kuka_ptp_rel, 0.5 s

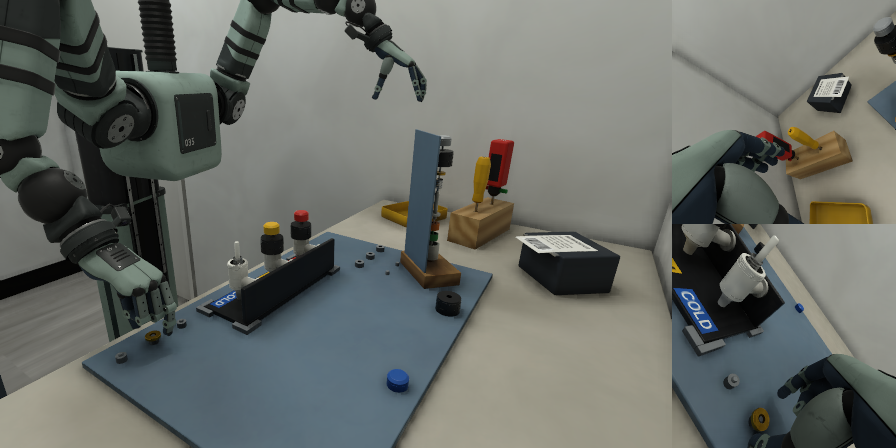R joints 149 33 -61 130 -49 15 -61, 339 -450 40, 9 0 -100, 99 -10 9, 26, tips 12 13 104, 13 66 105, 5 36 62, -8 34 56. L joints 158 4 27 87 30 -34 -6, 570 114 319, 0 0 -100, -100 0 0, 81, tips 13 10 103, 18 -89 104, 3 -89 105, -11 -90 102. Torso joints 651. Base. Camera 691 -817 352, -25 91 -34, 96 27 2

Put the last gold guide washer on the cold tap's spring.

R: PTP_REL {A1 -0.05, A2 -0.17, A3 0.34, A4 0.16, A5 0.20, A6 0.26, A7 0.16}
R: GRIP(26.3)
